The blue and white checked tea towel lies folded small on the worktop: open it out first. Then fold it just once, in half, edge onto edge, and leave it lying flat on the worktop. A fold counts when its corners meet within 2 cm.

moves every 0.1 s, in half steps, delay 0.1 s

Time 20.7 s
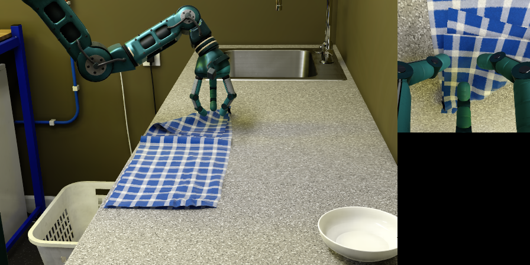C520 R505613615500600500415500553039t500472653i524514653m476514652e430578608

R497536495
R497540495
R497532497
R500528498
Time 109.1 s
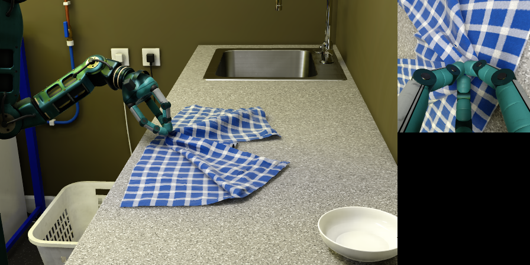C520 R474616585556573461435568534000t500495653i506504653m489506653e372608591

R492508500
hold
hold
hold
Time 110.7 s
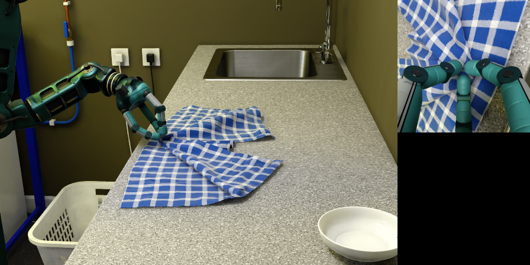C520 R471618585557572460436569534014t500484653i512507651m486508651e369607589

R519452510510502508500i506503500
R541448509515502513500
R563448508521502520500
R579454506526502523500
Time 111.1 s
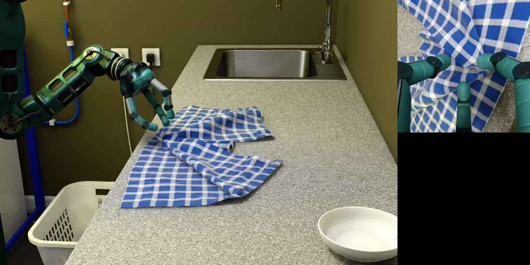C520 R476608587551579466432562540039t500472653i524514652m476514652e387610597

R594466507524502525500
R603480509522504526500
R606490513520506526500
R606494515520508526500
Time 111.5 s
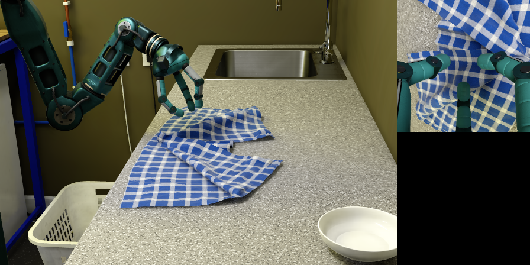C520 R493603589537590478424543549039t500472653i524514652m476514652e414606602

R608496514520508524500
R608498514518508525500
R607504512517508523500
R606514513517506521500
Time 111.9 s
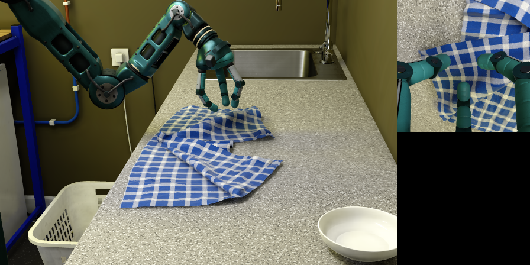C520 R517602593514599491421517559039t500472653i524514652m476514652e446587603

R593528514512506516500
R581540514507506513500
R566542512504504507500
R551534509503504503500
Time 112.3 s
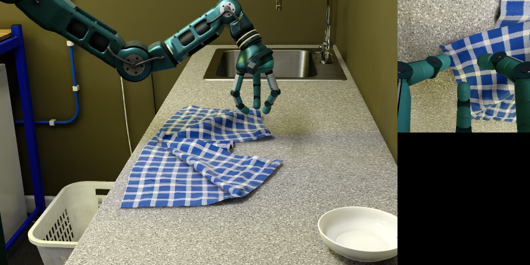C520 R534607596502600498422503563039t500472653i524514652m476514652e458575603

R528522506502502502500
hold
hold
hold
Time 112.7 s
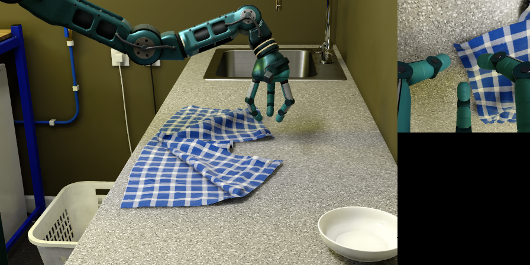C520 R541612597499600500423499564039t500472653i524514652m476514652e463567603

R494522501499500496500
R488544503
R486550503
R492540502
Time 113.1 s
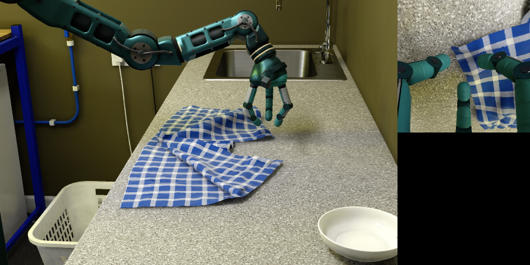C520 R539618597501600500423501564039t500472653i524514652m476514652e460572603

R496532501
R498528500
R500518500
R500506500502500498500
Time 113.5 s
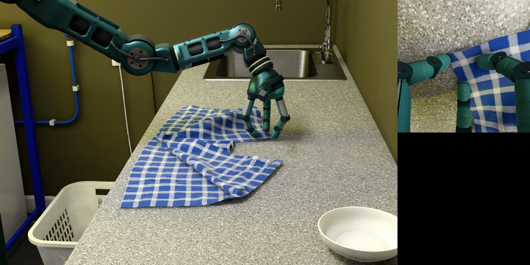C520 R539624597501600500423501564039t500472653i524514652m476514652e459573603

Ri500500501
R500504500500500500500
Rt500503500i499499501m501499501
R500506500t500505500i497498501m504498501
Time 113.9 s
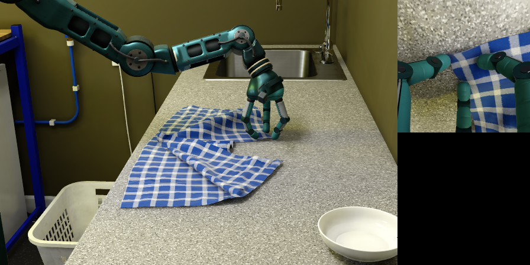C520 R538624597502600500423501564039t500472653i524514652m476514652e459574603

Rt500505500i496498500m504498500
Rt500505500i496498500m505497500
Rt500505500i496498500m505497500
Rt500505500i496498500
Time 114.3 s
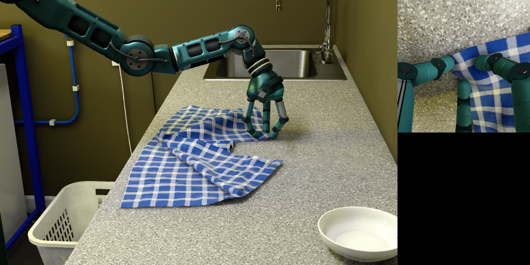C520 R538624597502600500423501564028t500479653i520511652m481511652e459573603

Rt500505500i497498500m504498500
Rt500505500i497498500m504498500
Rt500505500i497498501
Rt500505500i497498501m504498501
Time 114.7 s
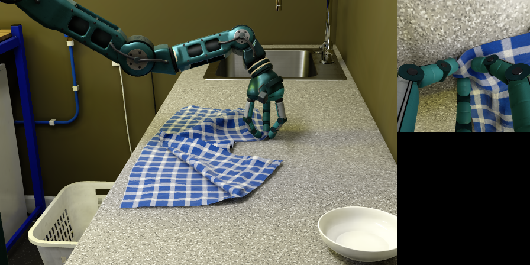C520 R538624597502600500423501564018t500484653i517510652m485508652e459573603

Rt500505500i496498500m504498500
Rt500505500i496498500m504497500
Rt500505500i495497500m505497500
Rt500506500m502499500
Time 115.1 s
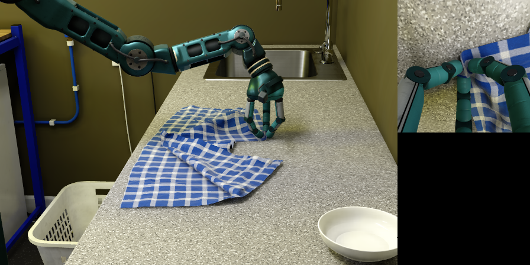C520 R538624597502600500423501564009t500490653i513507652m489507653e459573603

Rt500507499i495497499m500500499
Rt500503498i494497499m500500499
Rt500504498i497498499m503498499
Rt500509496i492495496m509495496
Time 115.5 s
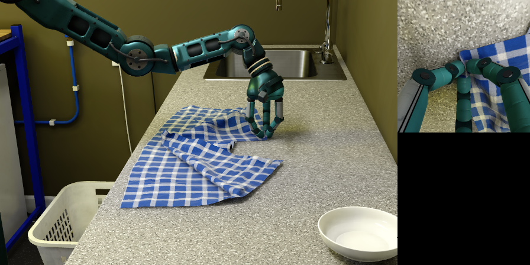C520 R538624597502600500423501564006t500492654i511506653m489507653e459573603

Rt500513494i487493493m514492493
Rt500515492i484491490m516491491
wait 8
R493498506
R489486513
R484470520
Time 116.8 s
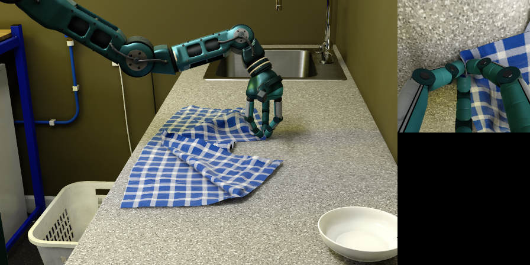C520 R537623598501600500423501564004t500493654i510506653m490506653e458575604

R481460525
R477458526
R479462523
R487476515
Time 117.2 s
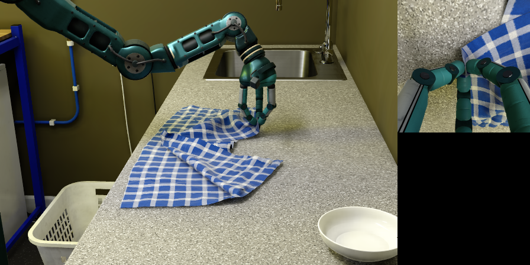C520 R533614603502600500423501564004t500493654i510506653m490506653e456577606

hold
hold
hold
hold
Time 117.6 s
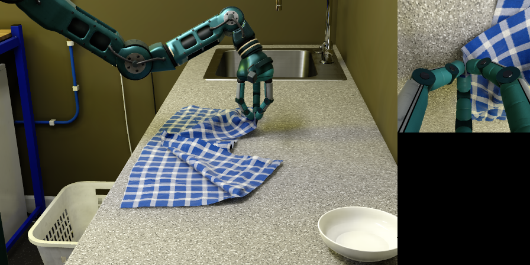C520 R533613604501600500423501564004t500493654i510506653m490506653e456577607

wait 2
R487484515495498495500
R472466531490496490500
R461452546484494485500
R455446553482494484500
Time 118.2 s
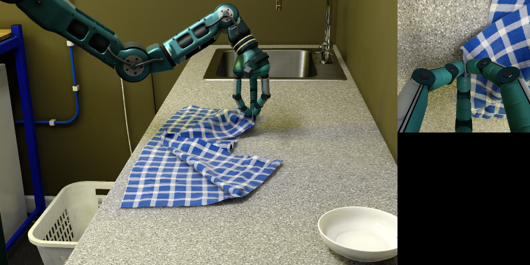C520 R529609608506600495422508562004t500493654i510506653m490506653e452581611

R452444558481494482500
R453444556481494482500
R453446556479494480500
R451452556479494480500
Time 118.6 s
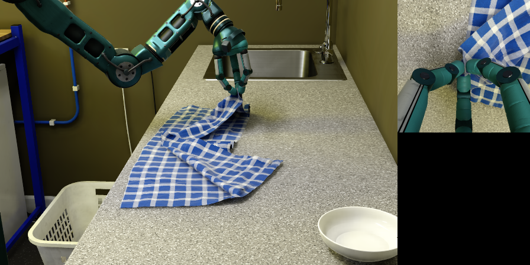C520 R520597619521596483422527556004t500493654i510506653m490506653e443586621

R453474554479498478500
R456500551480500474500
R463522545479504472500
R466536541481506471500
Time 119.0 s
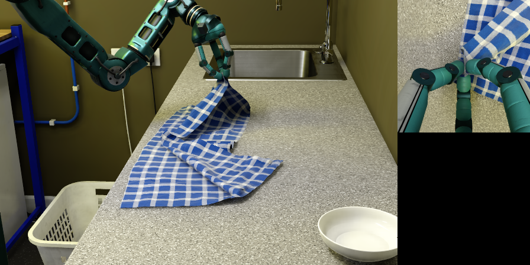C520 R510593630538587469428549550004t500493654i510506653m490506653e431592628

R468542538481506471500
R468542538481504471500
R468542538481504471500
R464546541481506471500
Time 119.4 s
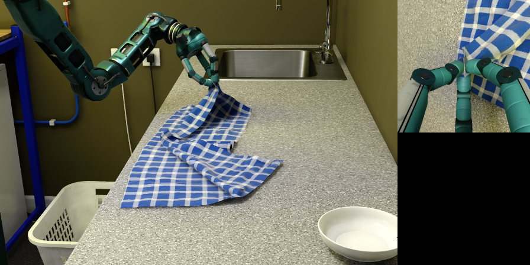C520 R504600638554572456443569544004t500493654i510506653m490506653e419598629

R461552546480504474500
R458556551480502476500
R458558551483502477500
R460554548485502481500
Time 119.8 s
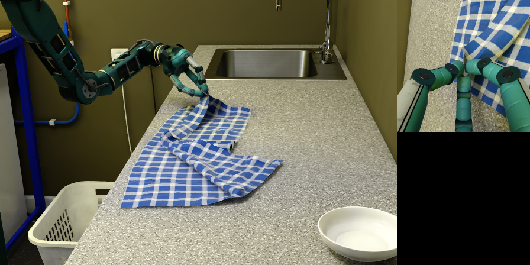C520 R497609646563556446457583535004t500493654i510506653m490506653e414599631

R466546541488500484500
R474534531491500488500
R487520515
hold
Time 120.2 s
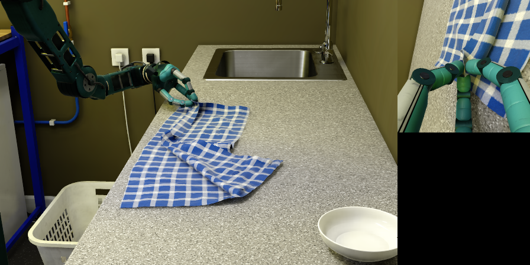C520 R490619655570541441469591527004t500493654i510506653m490506653e412597637

R500502500500500502500
hold
hold
hold
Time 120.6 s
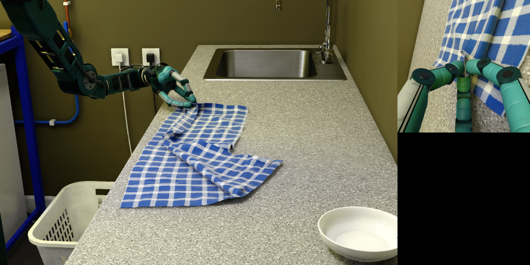C520 R489620655570541441469591526004t500493654i510506653m490506653e412596638

hold
R493500504500500498500
R486500509498500498500
R480500513497500497500
R479500515
R480500513498500498500
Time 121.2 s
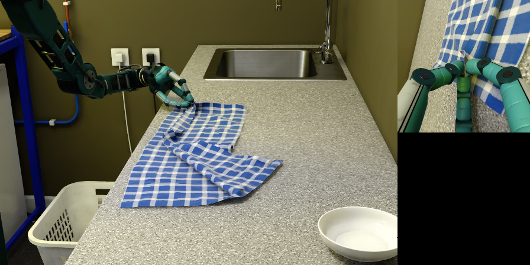C520 R486620657571539441470592525004t500492654i510506653m490506653e411596640

R486500511498500498500
R493502506
hold
hold
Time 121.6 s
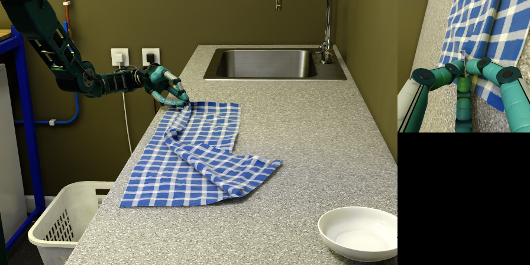C520 R484620659571538440471593524004t500492654i510506653m490506653e410595641

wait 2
Ri495497498m497502500
hold
Rm497502500
Rm497502500
Ri494496497m497502499
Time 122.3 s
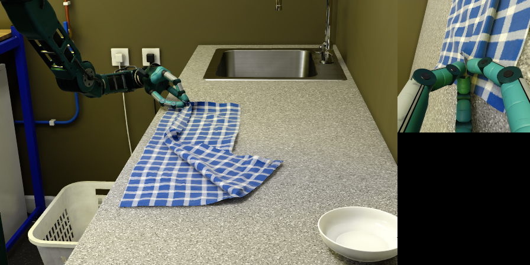C520 R484620659571538440471593524006t500495653i512507654m487508653e410595641

Rm497502500
Ri494496497m497502499
Rm497502499
Rm497502500
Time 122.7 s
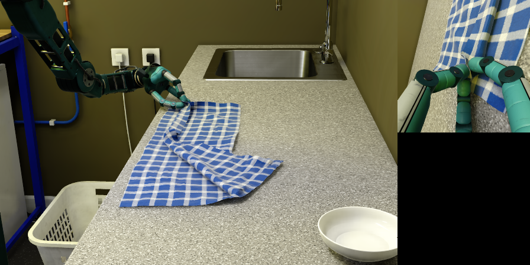C520 R484620659571538440471593524008t500501650i514508655m483510652e410595641

Ri494496497m496503500
hold
hold
hold
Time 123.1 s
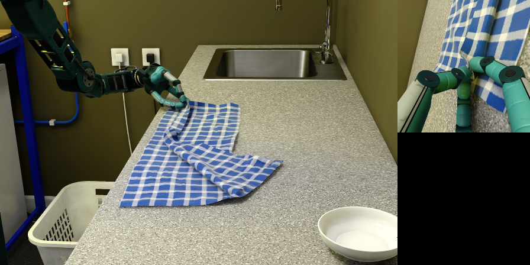C520 R484620659571538440471593524013t500503649i515509655m479512652e410595641

R490498502497504507500
R481496504495510515500
R477496505494512520500
R475496506495512522500
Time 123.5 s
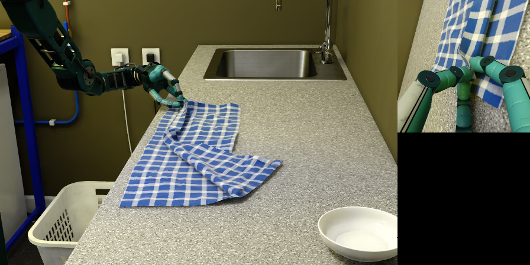C520 R481619659564542436464590523014t500504648i515509655m478513652e410593643

R477496505496512519500
R481496504496510517500
hold
R496500501499502504500
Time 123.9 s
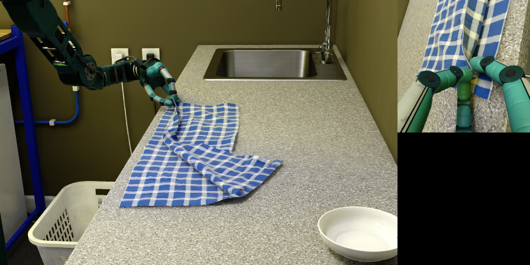C520 R476619660554547430455586523015t500504648i515509655m478513652e411591646

hold
hold
hold
hold
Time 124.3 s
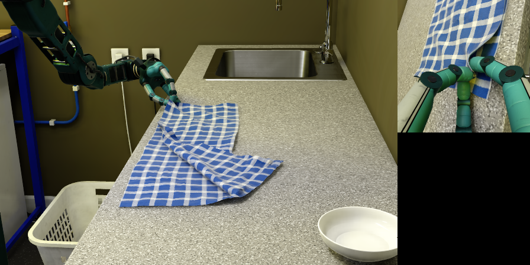C520 R476619660554547430455586524015t500504648i515509655m478513652e411591646

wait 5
Rt500499500i494496498m502499501
R500502500t500477505i498499497m508495500
R502506500t500467504i503502496m503498500
R502506500t500468502i509505497m498501500
R500506502t500486501i509505500m495503500
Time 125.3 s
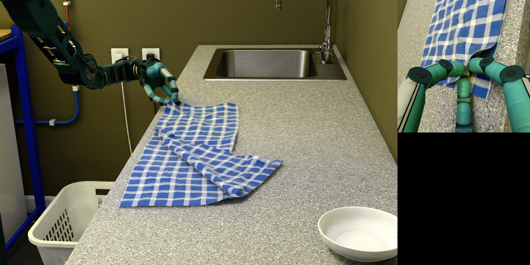C520 R476620660554547430455586524017t500485651i513508652m483510652e411591646

Rt500499500
R498502502t500503501
R492500508t500503500
R484498518
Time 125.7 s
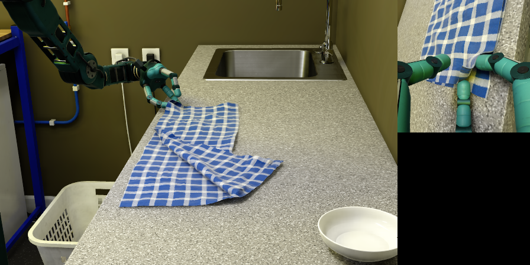C520 R476620661554547430455586524035t500473652i522513652m478513652e411591647

R476496528t500501500
R473492533502500502500
R476480530512500509500
R481468523520500516500
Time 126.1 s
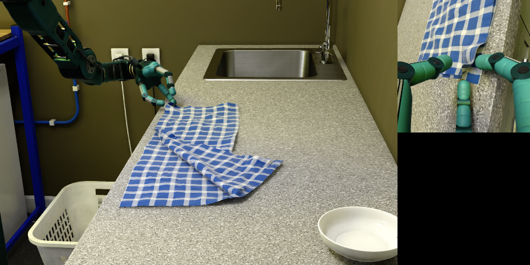C520 R472620666554548431455586524034t500475652i522513652m478513652e410588651

R487462515522500517500
R494468508518500514500
R497480505510500508500
hold
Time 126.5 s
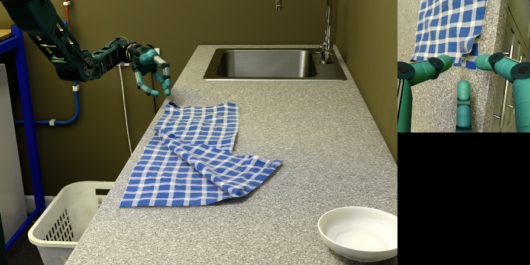C520 R469613670548563439446576536034t500475652i522513652m478513652e408589650

hold
R502500500500500500500
hold
hold
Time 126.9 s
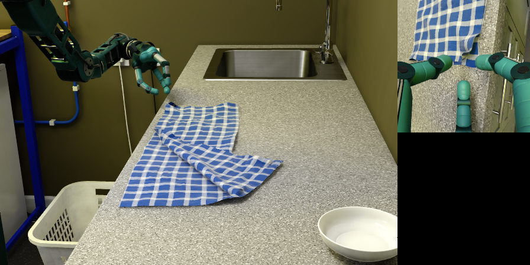C520 R469612670547564440445575537034t500475652i522513652m478513652e408589650

R503500493503496505500
R508498488509492514500
R511498483513490522500
R514496480514488524500
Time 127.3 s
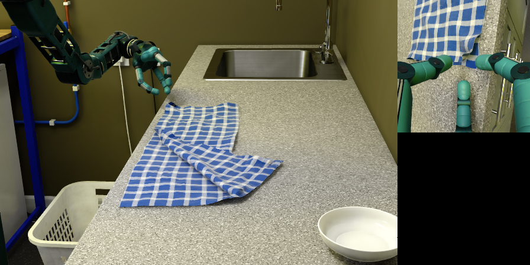C520 R470612669544570444439569538034t500475652i522513652m478513652e409592646

R515496476516486525500
R515494476516484527500
R515494478516484527500
R515496478516484527500
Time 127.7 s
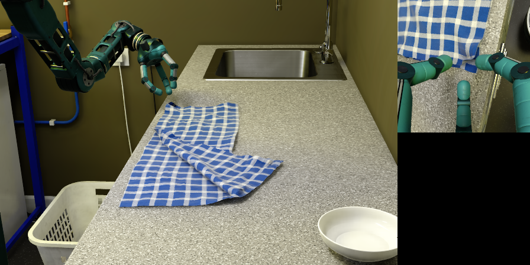C520 R472612664535583457423551538034t500475652i522513652m478513652e411596640

R515500478518484527500
R515504476518482525500
R515506474520482524500
R515508474519480522500
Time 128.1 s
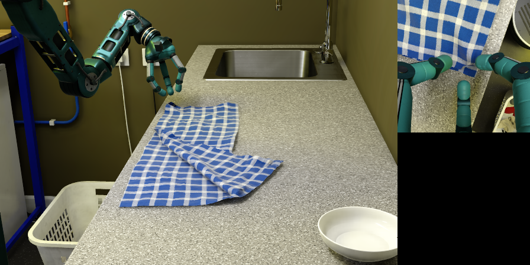C520 R475612660524593470412533533034t500475652i522513652m478513652e414597635

R517510474521480520500
R515512476521480520500
R515510476519480520500
R514510478517482519500
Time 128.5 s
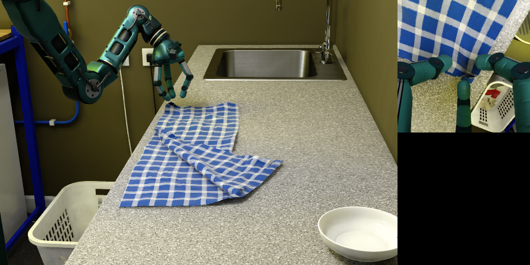C520 R478615655510599489403512522034t500475652i522513652m478513652e419599627

R509514486514486515500
R505520493511490512500
R498526500508494506500
R492528508
